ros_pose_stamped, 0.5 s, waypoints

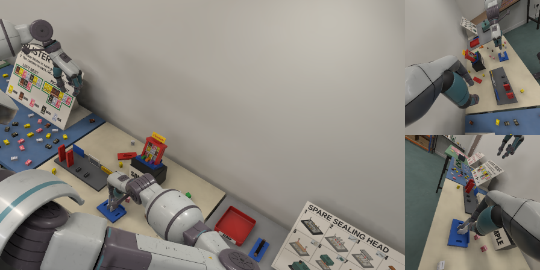R 465 -39 108, 5 16 -99, 37 91 17, 0, tips 23 51 153, 27 69 155, 8 56 79. L 622 355 327, -1 0 -100, -25 97 0, 16, tips 22 -32 153, 23 -84 154, 9 -54 93. Base. Camera -224 -643 1274, 69 30 -66, 53 -83 17
right_pose: {position: {x: 0.4645, y: -0.0391, z: 0.1079}, orientation: {x: 0.189, y: 0.978, z: 0.084, w: 0.011}}
right_gripper: {position: 0.0000}
right_thumb: {thumb_x: 0.0228, thumb_y: 0.0515, thumb_z: 0.1530}
right_index: {index_x: 0.0265, index_y: 0.0685, index_z: 0.1548}
right_middle: {middle_x: 0.0085, middle_y: 0.0558, middle_z: 0.0788}
left_pose: {position: {x: 0.6224, y: 0.3549, z: 0.3269}, orientation: {x: 0.128, y: -0.992, z: -0.001, w: 0.003}}
left_gripper: {position: 0.0164}
left_thumb: {thumb_x: 0.0216, thumb_y: -0.0322, thumb_z: 0.1529}
left_index: {index_x: 0.0227, index_y: -0.0839, index_z: 0.1545}
left_middle: {middle_x: 0.0087, middle_y: -0.0542, middle_z: 0.0928}
base: {forward: 0.0000, left: 0.0000, turn_left: 0.000}

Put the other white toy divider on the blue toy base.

right_pose: {position: {x: 0.4628, y: -0.0402, z: 0.1039}, orientation: {x: 0.189, y: 0.978, z: 0.084, w: 0.011}}
right_thumb: {thumb_x: 0.0263, thumb_y: 0.0684, thumb_z: 0.1470}
right_index: {index_x: 0.0277, index_y: 0.0530, index_z: 0.1486}
right_middle: {middle_x: 0.0085, middle_y: 0.0559, middle_z: 0.0788}
left_pose: {position: {x: 0.6228, y: 0.3547, z: 0.3263}, orientation: {x: 0.128, y: -0.992, z: 0.000, w: 0.003}}
left_gripper: {position: 0.0166}
left_thumb: {thumb_x: 0.0217, thumb_y: -0.0316, thumb_z: 0.1530}
left_index: {index_x: 0.0223, index_y: -0.0838, index_z: 0.1544}
left_middle: {middle_x: 0.0086, middle_y: -0.0543, middle_z: 0.0930}
base: {forward: 0.0001, left: -0.0003, turn_left: 0.000}
